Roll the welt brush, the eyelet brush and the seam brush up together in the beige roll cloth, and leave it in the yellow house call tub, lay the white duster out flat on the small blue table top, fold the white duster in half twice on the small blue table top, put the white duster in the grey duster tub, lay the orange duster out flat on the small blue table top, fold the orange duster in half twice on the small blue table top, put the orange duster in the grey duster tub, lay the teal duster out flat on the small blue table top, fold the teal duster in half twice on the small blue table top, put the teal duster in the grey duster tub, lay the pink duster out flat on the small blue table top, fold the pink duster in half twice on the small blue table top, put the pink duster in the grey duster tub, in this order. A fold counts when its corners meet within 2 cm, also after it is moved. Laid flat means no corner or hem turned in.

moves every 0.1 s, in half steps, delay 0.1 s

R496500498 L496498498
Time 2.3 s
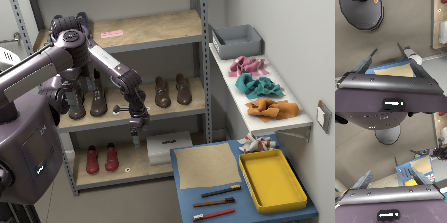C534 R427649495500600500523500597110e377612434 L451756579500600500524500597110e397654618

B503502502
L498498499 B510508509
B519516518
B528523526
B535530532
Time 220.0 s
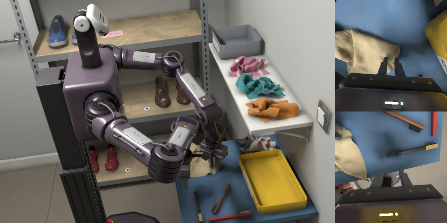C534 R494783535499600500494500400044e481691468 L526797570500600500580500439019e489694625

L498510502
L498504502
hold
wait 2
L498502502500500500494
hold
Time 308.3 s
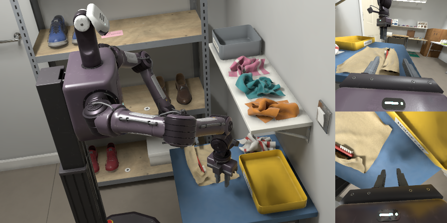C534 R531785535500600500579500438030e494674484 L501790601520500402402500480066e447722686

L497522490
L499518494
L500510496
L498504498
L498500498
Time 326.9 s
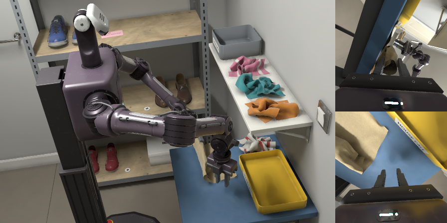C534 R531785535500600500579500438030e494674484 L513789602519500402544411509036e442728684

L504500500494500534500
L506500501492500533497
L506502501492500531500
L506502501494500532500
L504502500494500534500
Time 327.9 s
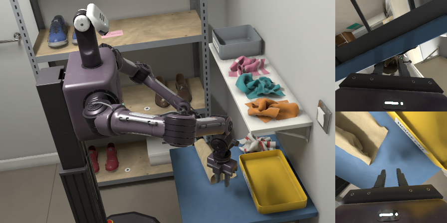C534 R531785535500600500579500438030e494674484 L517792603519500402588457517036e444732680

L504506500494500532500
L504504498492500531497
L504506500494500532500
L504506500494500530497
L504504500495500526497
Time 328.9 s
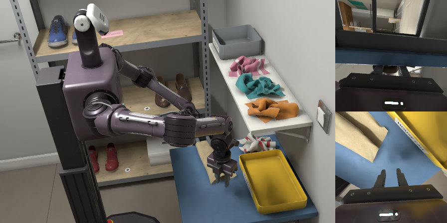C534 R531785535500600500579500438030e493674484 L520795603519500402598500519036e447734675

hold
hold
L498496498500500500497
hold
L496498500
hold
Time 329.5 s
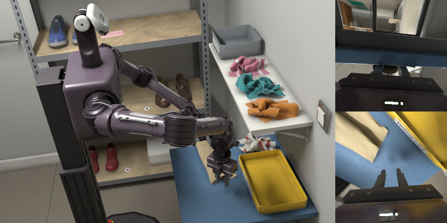C534 R531785535500600500579500438030e493674484 L520795603519500402598501519036e447734675

L498498500
hold
hold
hold
hold
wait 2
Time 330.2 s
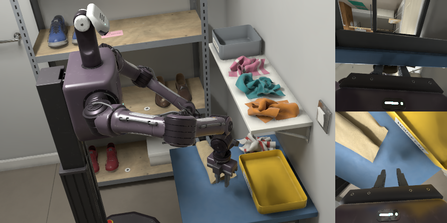C534 R531785535500600500579500438030e493674484 L520795603519500402598500519036e447734675

hold
hold
hold
hold
hold
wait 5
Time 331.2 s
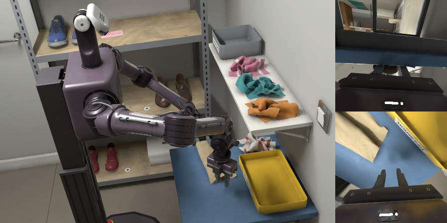C534 R531785535500600500579500438030e493674484 L520795603519500402598500519036e447734675

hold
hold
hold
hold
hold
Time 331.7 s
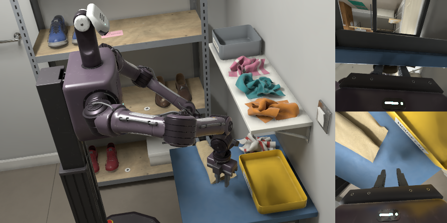C534 R531785535500600500579500438030e493674484 L520795603519500402598500519036e447734675

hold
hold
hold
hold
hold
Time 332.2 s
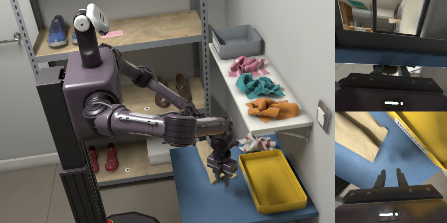C534 R531785535500600500579500438030e493674484 L520795603519500402598500519036e447734675

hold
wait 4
L498494500500500504500
L498492500497500510500
L496490500496500516500
L496490498495500522500
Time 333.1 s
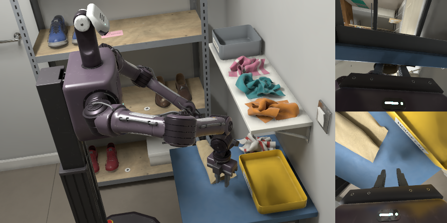C534 R531785535500600500579500438030e493674484 L520794603519500402598508519036e446734676

L498490500495500528500
L498490500492500531500
L498490500492500531500
L498490498494500532500
L498490498494500534500
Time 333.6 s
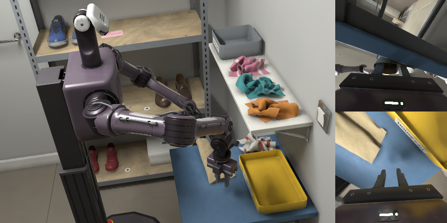C534 R531785535500600500579500438030e493674484 L520792603519500402591537518036e445734676

L498490500492500533500
L498490500492500531500
L498492500492500531500
L498492500492502533500e502500498
L498492500494502534500
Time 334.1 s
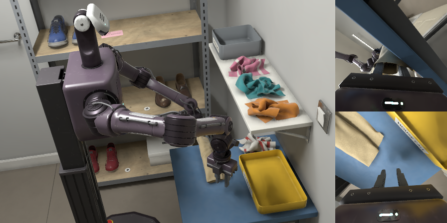C534 R531785535500600500579500438030e493674484 L520790603519500402575565514036e445735676

L498492500494500532500
L496494500492500531500
L496494498492500531500
L498494498494500532500
L496496500494500534500
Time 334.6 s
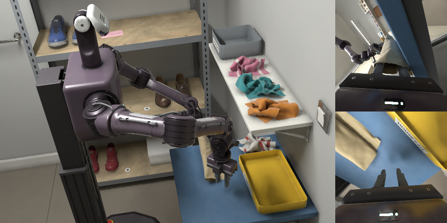C534 R531785535500600500579500438030e493674484 L520789603519500402551586510036e444736675

L498496500492500533500
L498498500492500533500
L498498500492500531497
L498498498494500532500
L498498500494500532500
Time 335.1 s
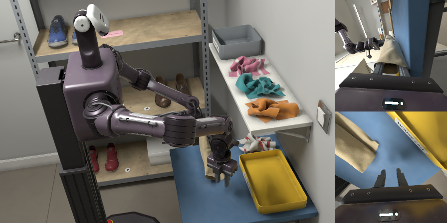C534 R531785535500600500579500438030e493674484 L520789603519500402521598504036e445738673

L496498500492500533500
L496498500492500533497
L498498498492500531500
L498496498494500532497
L498496500494502534500
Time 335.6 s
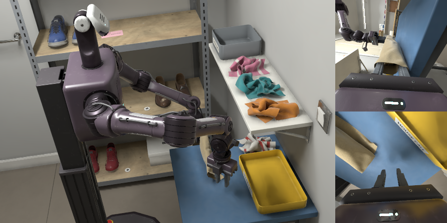C534 R531785535500600500579500438030e493674484 L520789603520500402489599498035e445739671

L496496500492500533497
L498496500492500531500
L496498498492500531497
L498498498494500532500
L496498500494500534500
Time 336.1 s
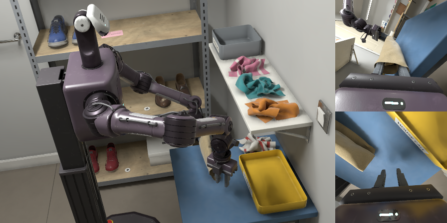C534 R531785535500600500579500438030e493674484 L520789603519500402459591492035e446740669

L496498500492500533500
L496500498492500531500e510494499
L498500498492500531500
L498500500494500534500
L498500500494500534500e510496497
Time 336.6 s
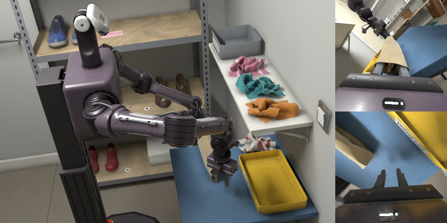C534 R531785535500600500579500438030e493674484 L520790603520500402432572487035e447740668

L496502500492500531500
L496502500492500531500e512496497
L498502498494500532500
L498504500494500532500
L496504500492500533500
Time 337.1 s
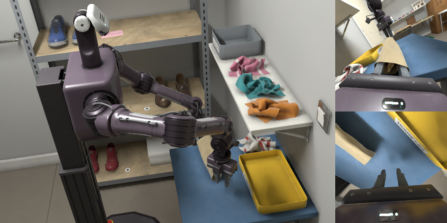C534 R531785535500600500579500438030e493674484 L520791603520500402414547483035e449739667

L498504500492500533500
L498504498494500532500e517496490
L496504498494502532500e513494495
L496506500494500532500
L498504500493500529500
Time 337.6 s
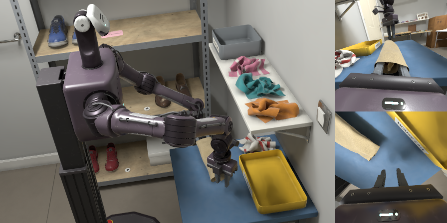C534 R531785535500600500579500438030e493674484 L520793603519500402403517481035e451739665

L496504498493500525500
L498500498496500520500
L494500499498500514500
hold
hold
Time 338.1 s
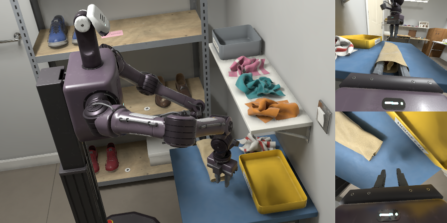C534 R531785535500600500579500438030e493674484 L520795603519500402402500481035e454739663

hold
L498496498
hold
hold
hold
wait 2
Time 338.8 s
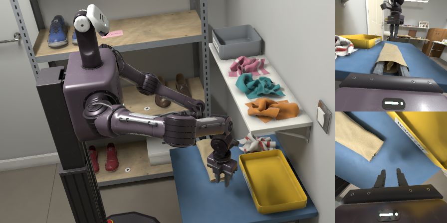C534 R531785535500600500579500438030e493674484 L521795603519500402402500481035e454739663

hold
hold
hold
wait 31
R497498508502496498511
R496498518506490499522
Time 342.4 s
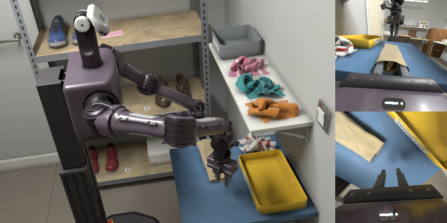C534 R531785535501600500579500439030e493674484 L521795603519500402402500481035e454739663

R494498530510482497500
R493498541514476498531
R492496547516474498500
R492496551519472496518
R492496553521470496500
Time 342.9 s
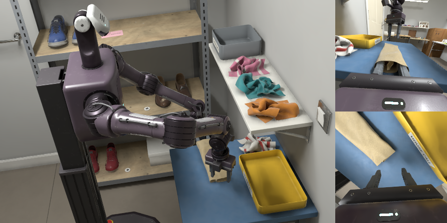C534 R530785545501599512590504456068e493675484 L521795603519500402402500481035e454739663

R492496553519470496508
R492496553519470496500
R489496555521472496509e507504513
R489496555519472496500e509502513
R489494555519470496510 Le502496502
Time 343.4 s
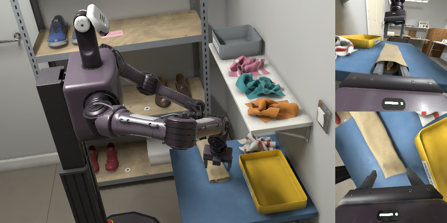C534 R528784560499595530598507484086e494677486 L521795603519500402402500481035e454738663

R489496555519472496500
R489496555519474496507
R490498549517476496500
R493500543513480495500
R493510539511484495500
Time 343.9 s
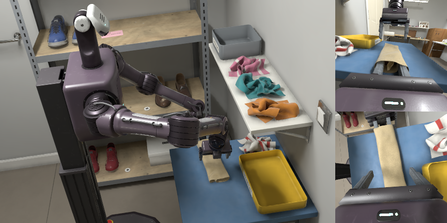C534 R525784575492589544599503510103e497680490 L521795603519500402402500481035e454738663

R494520536508488497500
R495526528506492499500
R495528522504494498500
R494528513
R497526508
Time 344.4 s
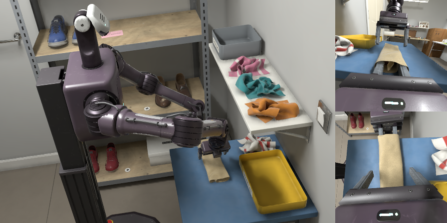C534 R524790583490587549598500520103e499686496 L521795603519500402402500481035e454738663

R498524504
R498522502
R498518502
R498512502
R498504500
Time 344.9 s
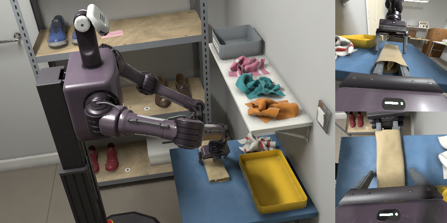C534 R524797585490587549598500520103e500689499 L521795603519500402402500481035e454738663

hold
hold
R498498498500500498497
R500498498502500498500
hold
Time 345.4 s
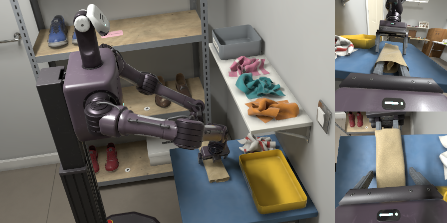C534 R524797585491587549598499520103e499690498 L521795603519500402402500481035e454738663

hold
hold
R496498500500500500497
hold
R498498498500500500497
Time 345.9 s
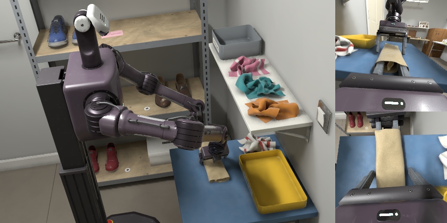C534 R524797585490586550598500520097e499690498 L521795603519500402402500481035e454738663

hold
R498500498500500500497
R498500500
R498498500500500500497
hold
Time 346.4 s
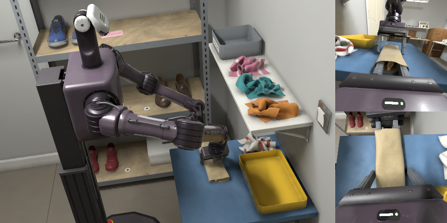C534 R524797585490586549598500520088e499690498 L521795603519500402402500481035e454738663

R498498500500500500497
hold
R498498498500500500497
R498498498
R498498500500500500497
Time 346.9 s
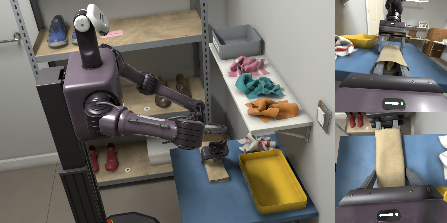C534 R524797585490586549598500520082e499690498 L521795603519500402402500481035e454738663

hold
R498500500500500498497
R498500498
hold
hold
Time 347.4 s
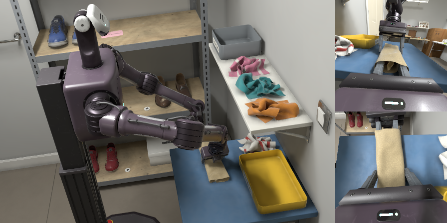C534 R524797585491586549598499520076e499690498 L521795603519500402402500481035e454738663

R498498500500500500497
R498498500500500500496
R498498500500500500497
hold
R498498498500500500497
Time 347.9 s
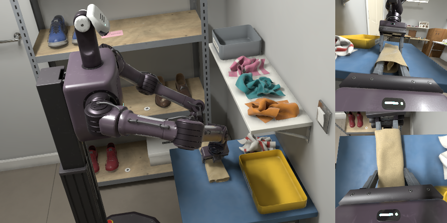C534 R524797585491586549598499520071e499690498 L521795603519500402402500481035e454738663

hold
R498498500500500500497
hold
hold
R498500498500500500497
